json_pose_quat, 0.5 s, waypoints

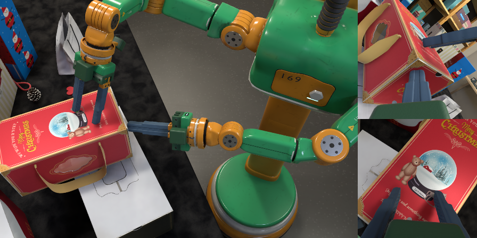R 381 -431 1037, 47 -9 -88, -19 -98 0, 50. L 355 -329 1003, 22 -97 -13, -56 -23 80, 0. Camera 736 -42 1742, -50 -22 -84, -40 91 0
{"right": {"position": [0.381, -0.431, 1.037], "rotation": [0.022, 0.964, -0.093, 0.247], "gripper": 0.050}, "left": {"position": [0.355, -0.329, 1.003], "rotation": [0.599, 0.736, -0.155, 0.274], "gripper": 0.000}}

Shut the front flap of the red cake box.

{"right": {"position": [0.381, -0.432, 1.033], "rotation": [0.019, 0.966, -0.092, 0.242]}, "left": {"position": [0.357, -0.331, 1.002], "rotation": [0.598, 0.737, -0.154, 0.275]}}
